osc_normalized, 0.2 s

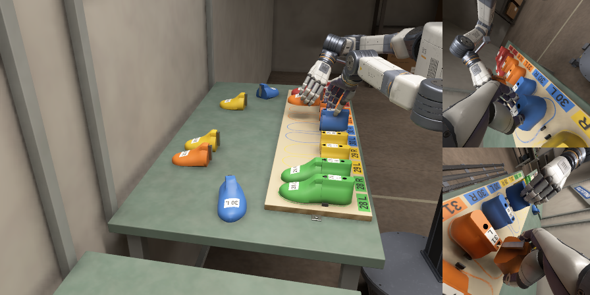R 475 -158 80, 46 -8 -88, 18 98 0, 68, tips 15 6 125, 21 90 125, 3 89 125, -12 82 122, -28 83 109. L 421 39 105, 34 -6 -94, 24 97 2, 21, tips 16 -31 124, 22 -67 125, 4 -67 125, -12 -63 121, -28 -65 109. Base. Camera 743 1254 585, 5 -89 -45, -100 -4 -2

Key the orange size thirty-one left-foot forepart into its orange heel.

[-0.027, -0.008, -0.018, -0.010, -0.028, -0.097, -0.11, -0.006, 0.005, -0.007, 0.000, 0.000, 0.000, 0.004, -0.007, -0.006, 0.000, 0.000, 0.000, 0.000, 0.000, 0.000, 0.010, 0.003, -0.042, -0.065, -0.036, 0.014, 0.88, 0.000, 0.000, 0.000, 0.000, 0.000, 0.000, 0.000, 0.000, 0.000, 0.000, 0.000, 0.000, 0.000, 0.000, 0.000, 0.000, 0.000, 0.000]
